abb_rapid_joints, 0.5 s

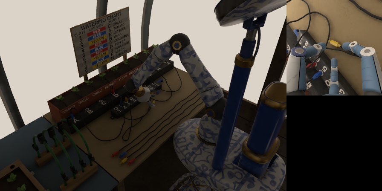R joints 3 38 29 111 -61 67 -30, 482 -10 58, 6 -62 -79, -6 78 -62, 45, tips 0 -30 146, 26 15 147, -26 15 147. Torso joints 489. Base. Camera -322 887 1037, 55 -57 -62, -73 -68 -1
MoveAbsJ [3.5,38.4,28.8,111.4,-61.1,67.1,-30.5], vmax, fine, tool0;
g_MoveTo 44.6;
Set_thumb [0.0,-30.4,146.3];
Set_index [26.5,15.2,146.5];
Set_middle [-26.0,14.9,146.6];
Set_torso [489.2];
Set_base [0.0,0.0,0.0];

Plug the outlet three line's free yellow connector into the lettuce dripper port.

MoveAbsJ [3.7,37.3,28.1,114.6,-64.8,63.8,-29.1], vmax, fine, tool0;
g_MoveTo 29.8;
Set_thumb [0.0,-20.2,146.3];
Set_index [17.4,10.2,146.5];
Set_middle [-22.0,12.9,146.6];
Set_base [-0.1,0.0,0.0];
